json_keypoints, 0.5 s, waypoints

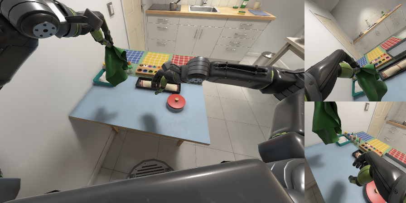R 451 -76 219, -2 46 -89, 99 16 5, 34, tips 15 20 125, 21 70 125, 4 70 125, -12 70 122, -28 71 109. L 526 97 409, 43 -15 -89, -84 30 -46, 0, tips 18 -42 125, 22 -54 127, 8 -48 125, -12 -47 122, -28 -48 109. Base. Camera 97 -11 579, 60 -9 -79, -14 -99 0
{"right": {"points": [454.1, -131.3, 325.6, 424.4, -80.3, 217.6, 478.1, -71.8, 220.6], "thumb": [15.3, 20.3, 124.6], "index": [20.6, 69.6, 125.2], "middle": [4.0, 69.8, 125.4], "ring": [-12.5, 70.0, 121.9], "little": [-27.5, 71.3, 109.4]}, "left": {"points": [473.9, 115.0, 515.9, 517.7, 99.5, 404.8, 534.4, 93.5, 414.0], "thumb": [18.3, -41.6, 124.6], "index": [22.0, -54.1, 126.8], "middle": [7.6, -47.5, 124.9], "ring": [-12.4, -47.1, 121.9], "little": [-27.9, -48.5, 109.4]}, "base": [0.0, 0.0, 0.000]}

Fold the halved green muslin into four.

{"right": {"points": [462.7, -131.8, 295.8, 443.4, -45.6, 213.2, 473.4, -43.3, 214.1], "thumb": [16.3, 42.2, 119.2], "index": [20.6, 57.3, 123.0], "middle": [4.0, 62.4, 123.2], "ring": [-12.5, 68.8, 121.9], "little": [-27.5, 70.8, 109.4]}, "left": {"points": [474.0, 115.2, 515.8, 517.9, 99.7, 404.8, 534.6, 93.8, 414.0], "thumb": [20.7, -80.2, 102.5], "index": [18.3, -27.9, 114.1], "middle": [4.6, -37.7, 119.4], "ring": [-12.4, -47.0, 121.9], "little": [-27.8, -49.2, 109.4]}, "base": [0.1, 0.0, 0.000]}
